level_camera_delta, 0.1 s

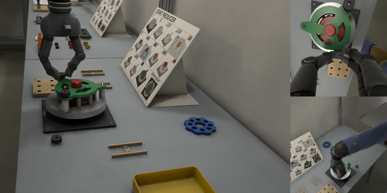R -226 332 885, 0 100 0, -92 0 -40, 15, tips 0 -19 177, 15 19 178, -15 19 178. Base. Camera 450, 3 41 91, 100 -8 0

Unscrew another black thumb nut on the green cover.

R500499501500453500486t500510496i500491496m500492497 B500500500
